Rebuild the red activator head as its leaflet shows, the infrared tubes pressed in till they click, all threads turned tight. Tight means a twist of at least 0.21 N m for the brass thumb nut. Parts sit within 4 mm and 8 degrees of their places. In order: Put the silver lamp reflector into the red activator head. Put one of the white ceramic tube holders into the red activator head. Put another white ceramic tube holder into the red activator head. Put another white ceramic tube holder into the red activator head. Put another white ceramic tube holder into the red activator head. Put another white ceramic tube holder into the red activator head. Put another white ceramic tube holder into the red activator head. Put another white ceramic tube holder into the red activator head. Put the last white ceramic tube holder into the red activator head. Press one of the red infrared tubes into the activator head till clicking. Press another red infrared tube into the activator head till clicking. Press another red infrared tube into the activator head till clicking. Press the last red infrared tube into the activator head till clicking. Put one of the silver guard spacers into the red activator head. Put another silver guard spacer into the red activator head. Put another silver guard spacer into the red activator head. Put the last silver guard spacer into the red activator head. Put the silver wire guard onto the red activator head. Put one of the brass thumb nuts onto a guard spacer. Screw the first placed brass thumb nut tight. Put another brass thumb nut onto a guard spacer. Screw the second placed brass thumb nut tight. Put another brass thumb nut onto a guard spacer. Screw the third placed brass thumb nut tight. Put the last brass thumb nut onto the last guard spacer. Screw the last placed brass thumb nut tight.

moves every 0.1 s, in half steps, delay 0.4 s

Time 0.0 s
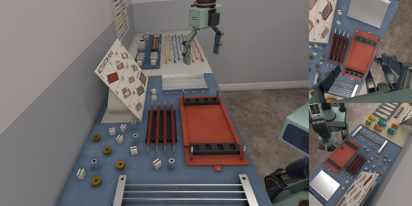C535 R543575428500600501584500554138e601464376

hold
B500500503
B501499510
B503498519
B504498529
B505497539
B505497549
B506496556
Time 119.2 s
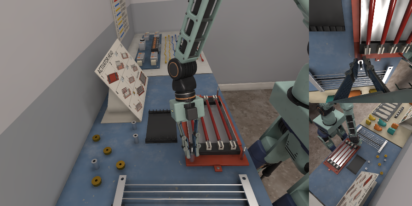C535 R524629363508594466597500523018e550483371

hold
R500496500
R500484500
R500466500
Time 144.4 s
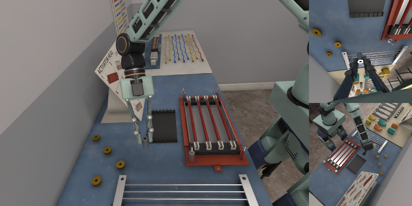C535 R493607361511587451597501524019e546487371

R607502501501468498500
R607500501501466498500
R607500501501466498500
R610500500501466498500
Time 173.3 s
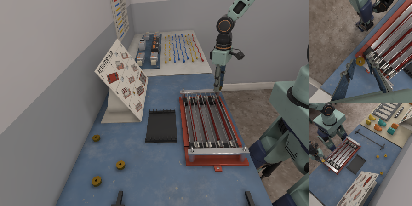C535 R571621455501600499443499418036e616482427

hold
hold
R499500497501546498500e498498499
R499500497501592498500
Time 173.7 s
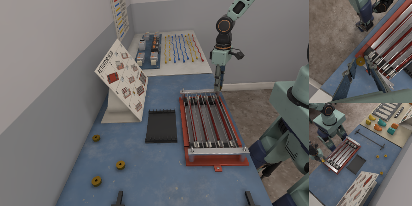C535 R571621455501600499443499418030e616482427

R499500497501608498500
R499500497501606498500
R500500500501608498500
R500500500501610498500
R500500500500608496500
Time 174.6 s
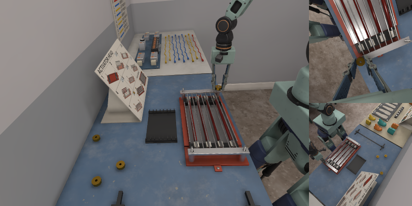C535 R571622455500600498408500539029e605478422

R503498499500608496500
R503498499499606497500
R503498499499606497500
R503498499497606497500
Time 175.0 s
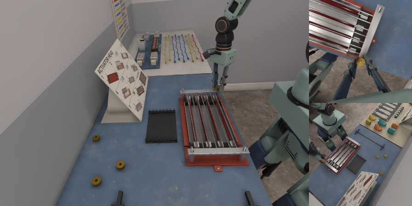C535 R571622455499600499465501594029e598476419

R503498499497608497500
R503498497499608497500
R501498496499606497500
R501498496497606497500
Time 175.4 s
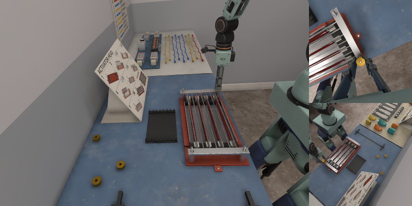C535 R571622455499600499534501594029e592476416

R501498496498608495500
R501498496500608496500
R501498496500606496500
R500498496500608496500
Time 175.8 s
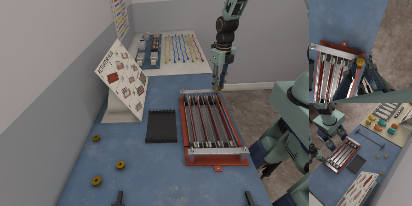C535 R571622455499600499595501531029e584476413

R499498497499606497500
R499498497497608497500e465510484
R499498497497606497500
R499498497499606497500
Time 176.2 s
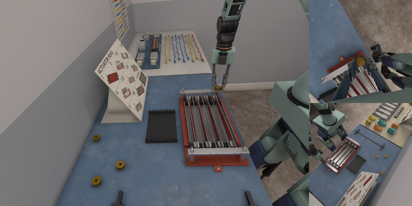C535 R571622455499600500587501452029e576477409

R498498499499608497500
R498498499499606497500
R498498499499606497500
R497496501499608497500
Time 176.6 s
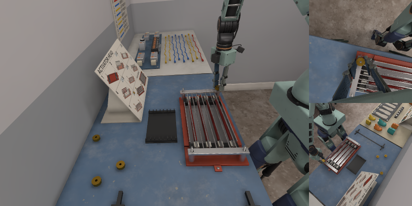C535 R571622455500600500525500403029e569479405

R497496501499608497500
R497496501501608498500
R499496502501608498500
R499496502501606498500e454532475
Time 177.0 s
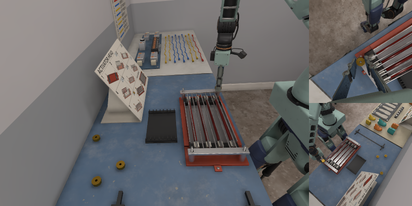C535 R571622455500600499447499416029e560484401

R499496504501598496500
R499496504501560496500
R499496504501520498500
hold
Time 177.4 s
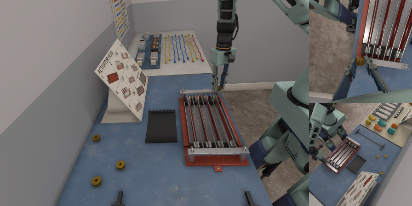C535 R571622455500600498404499471029e554488398

hold
R500496504501500498511
hold
hold
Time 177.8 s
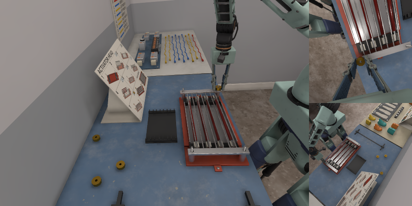C535 R571622455500600498400500509029e548492395

R501502498
R501502498500474500500
R501500498499430502500
R503500499499400502500
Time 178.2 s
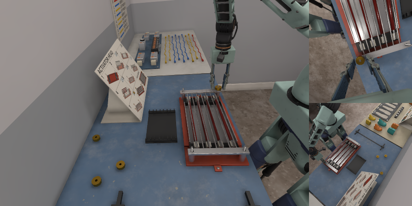C535 R571621455501600499400501509040e548492395

R502500501499390502500
R500500500499392502500
R500500500499390502500
R500500500499390502500
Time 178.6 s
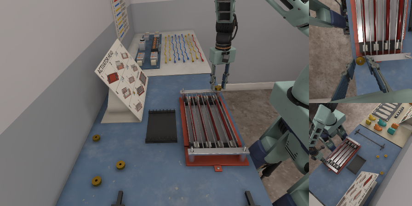C535 R571622455501600499407500464040e552489397

R500498500499390502500
R500498500499390502500
R500500500499390502500
R500500500499390502500
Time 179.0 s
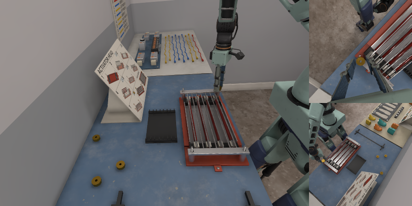C535 R571622455501600499463499407040e560484401

R500500500499390502500
R501500498499392502500
R501500498499392502500
R500500500499390502500
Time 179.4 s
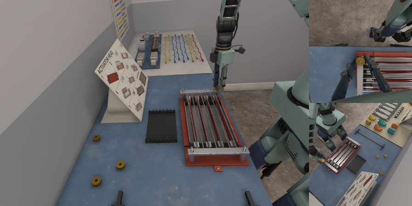C535 R571622455501600499534499406040e566481404

R500500500499390502500
R500500500499390502500
R500500500499390504500
R500498500499390504500
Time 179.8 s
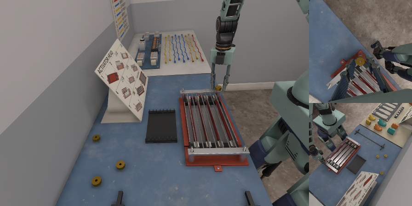C535 R571622455501600499596499472040e576477409

R500498500499392502500
R500500500499390502500
R500502500499390502500
R500500500499392502500
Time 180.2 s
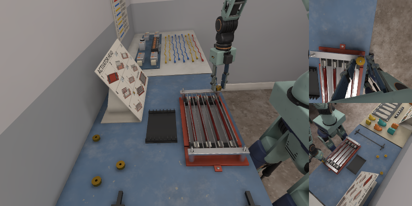C535 R571622455500600499590501543040e582476412

R500500500499392502500
R500500500499390502500
R500500500499392502500
R500500500499390502500
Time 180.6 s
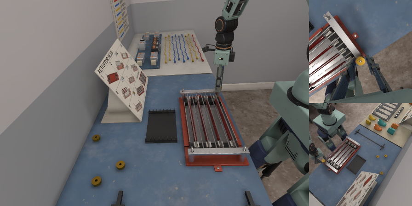C535 R571621455500600498519502598040e591476416

R501500498499390502500
R500500500499392502500
R500500500499390502500
R500500500499392504500
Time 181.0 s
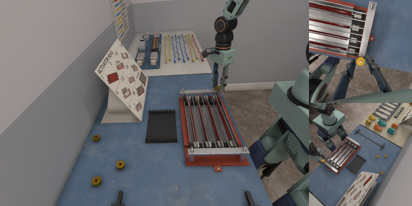C535 R571621455501600498440502580040e598477419

R501500498499392504500
R500500500499392502500
R500500500499390502500
R500500500499416502500
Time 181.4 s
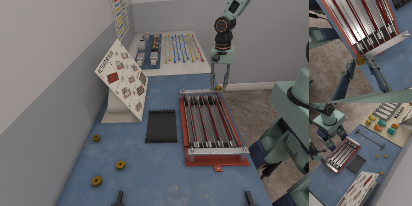C535 R571621455501600498400501510040e606478423

R500500500499460502500
hold
hold
R500500500500500500480
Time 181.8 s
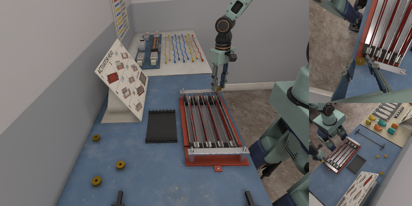C535 R571621455501600499421500439040e613481426

hold
hold
hold
hold
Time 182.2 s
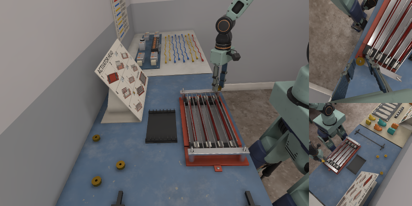C535 R571621455501600499424500435039e613481426

hold
hold
hold
R498500499500546500500
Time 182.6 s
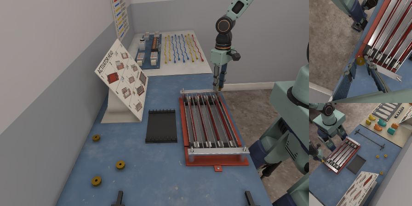C535 R571621455501600499424500435029e613481426

R498500499501594498500
R500500500501610498500
R500500500501610496500
R500500500501608496500
R500500500500610496500
R500500500500608496500
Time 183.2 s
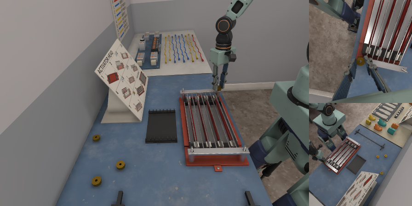C535 R571621455500600498403500475029e609479424

R500500500500608496500
R501500498498608495500
R501500498498610495500
R501500498498610495500
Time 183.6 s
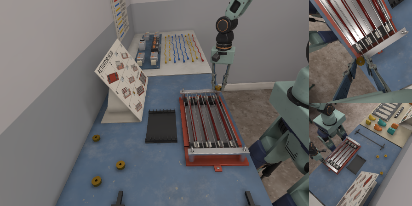C535 R571621455499600499411500546029e603477421

R501500498498610495500
R501500498499610497500
R501500498499608497500
R501500498499610497500
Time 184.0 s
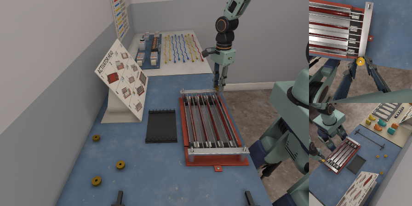C535 R571622455499600499483501599029e593476417

R501500498499610497500
R501500498499608497500
R501500498499608497500
R501500498499610497500
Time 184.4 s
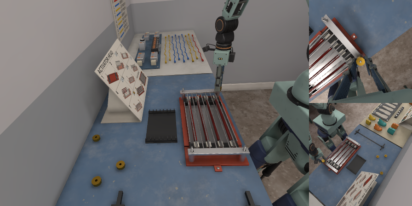C535 R571622455499600499562501578029e586476414

R501498498500610496500
R499498497500610496500e464508482
R499498497499610497500
R499498497499610497500
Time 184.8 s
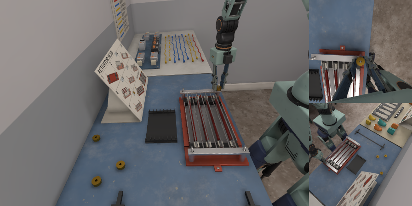C535 R571622455499600499600501508029e579477410

R499498497499608497500
R498498499499608497500
R498498499499610497500
R498498499499608497500
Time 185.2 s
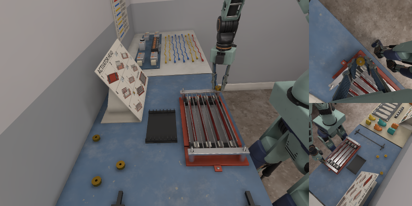C535 R571622455499600500579500439029e574478408

R498498499499610497500
R498498499499610497500
R499498502499608497500
R499498502499608497500
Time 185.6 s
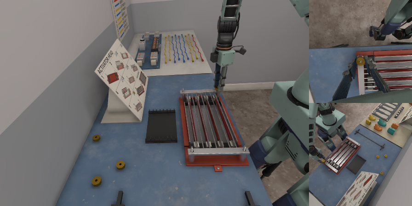C535 R571622455500600500498500400029e564482403

R499498502499608497500
R499498502501610498500
R499498502501602496500
R499498502501562496500
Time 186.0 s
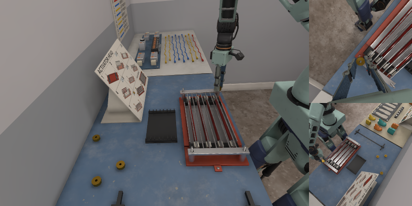C535 R571622455500600499425499434029e555487399

R499498502501522498500
hold
hold
R499498502501498498511
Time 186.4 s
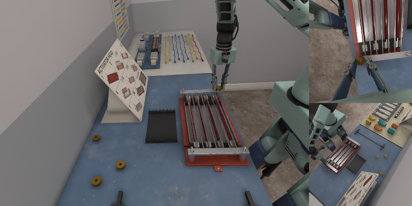C535 R571622455500600498400500499029e549491396

hold
hold
hold
R503500499498474499500
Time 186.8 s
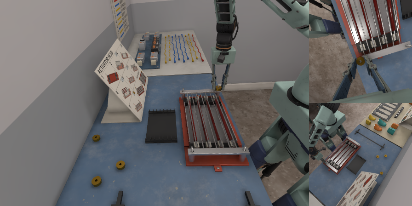C535 R571622455500600499400500509029e548492395

R503500499497430501500
R500500500499402502500
R500500500501392503500
R500500500499392502500
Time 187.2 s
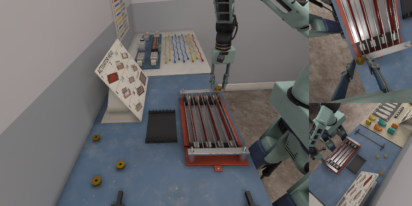C535 R571621455501600499400501509040e548492395

R502500501499390502500
R500500500499390502500
R500500500499390502500
R500500500499390502500
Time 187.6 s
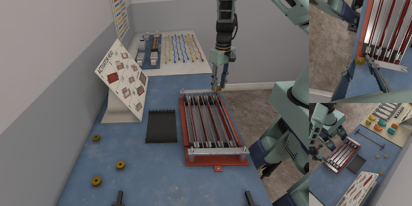C535 R571621455500600499421500438040e556486399

R500498500499392502500
R501498498499390502500
R500500500499392502500
R500500500499392502500
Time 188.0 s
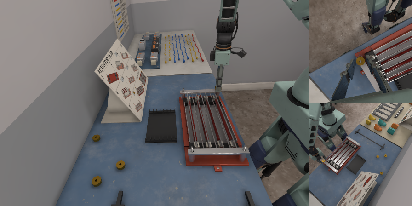C535 R571622455501600499483499401040e562482402

R500500500499392502500
R500500500499390502500
R500500500499390504500
R500500500499392504500
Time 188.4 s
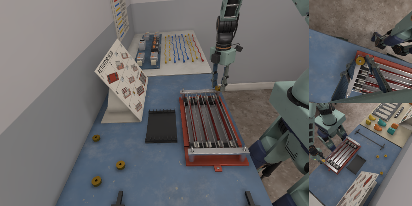C535 R571621455501600499569499428040e572478407

R500500500499390502500
R500500500499390502500
R500500500499392502500
R500500500499392502500
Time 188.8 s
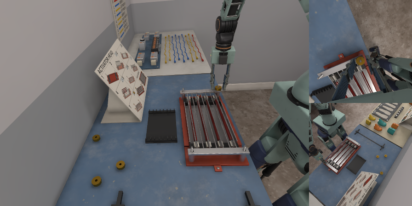C535 R571622455500600499600500502040e580477411

R500500500499390502500
R500500500499392502500
R500500500499392502500
R501500498499392502500
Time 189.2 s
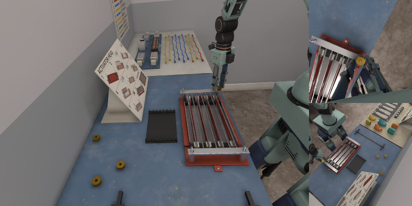C535 R571622455500600499565501576040e587476414

R501500498499392502500
R500500500499392502500
R500500500499390502500
R500500500499390504500
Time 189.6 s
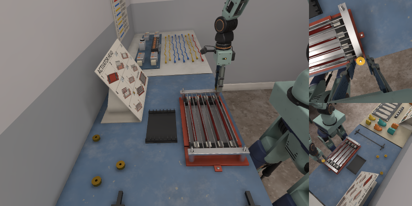C535 R571621455501600499499501600040e593476417

R500500500499392504500
R500500500499390502500
R500500500499390502500
R500500500499392502500
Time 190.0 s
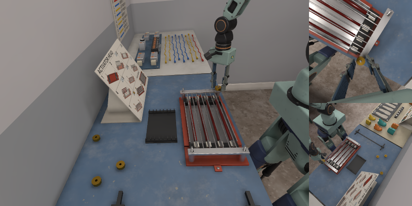C535 R571621455501600499419502558040e602477421

R500500500499390502500
R500500500499416502500
R500500500499460502500
hold
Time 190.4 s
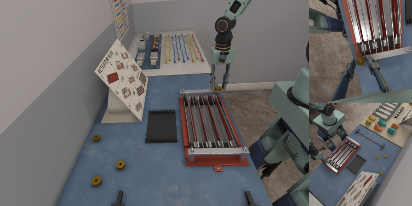C535 R571621455501600499402501479040e609479424

hold
R500500500500500500480
hold
hold
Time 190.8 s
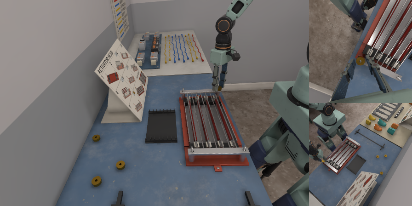C535 R571621455501600499424500435040e613481426

hold
hold
hold
hold
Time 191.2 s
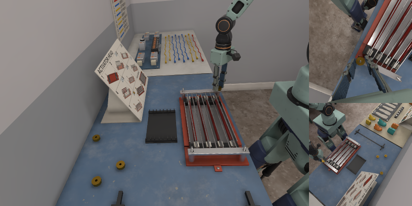C535 R571621455501600499424500435029e613481426

hold
R498500499500546500500
R498500499501592498500
R500500500501608498500
R500500500501608498500
R500500500501608496500
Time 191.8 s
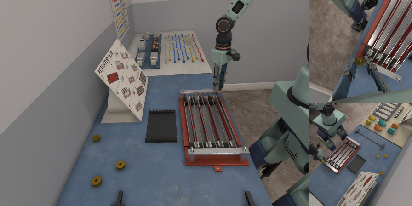C535 R571621455501600499421500439029e612480426

R500500500500610496500
R500500500500608496500
R500500500500608496500
R501500498500608496500
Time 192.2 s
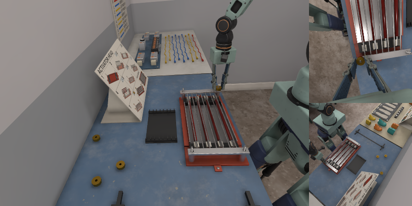C535 R571621455499600498401500515029e605478422

R501500498498606495500
R501500498498608495500
R501500498498610495500
R503500499499608497500
